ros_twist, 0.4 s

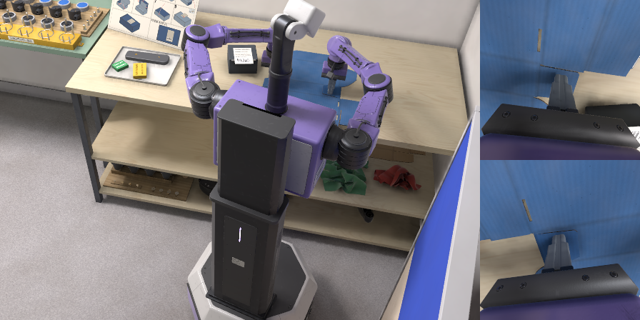R 620 -34 761, 0 0 -100, -24 97 0, 0. L 561 201 771, 1 0 -100, -24 97 0, 0. Base. Camera -1126 -387 2081, 65 27 -71, 42 -90 4

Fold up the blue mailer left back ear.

right_twist: {linear: {x: 0.000, y: 0.001, z: -0.001}, angular: {x: 0.00, y: 0.00, z: 0.00}}
right_gripper: {position: 0.000}
left_twist: {linear: {x: -0.015, y: 0.068, z: -0.044}, angular: {x: 0.00, y: 0.00, z: 0.00}}
left_gripper: {position: 0.000}
cmd_vel: {linear: {x: 0.000, y: 0.000}, angular: {z: 0.000}}
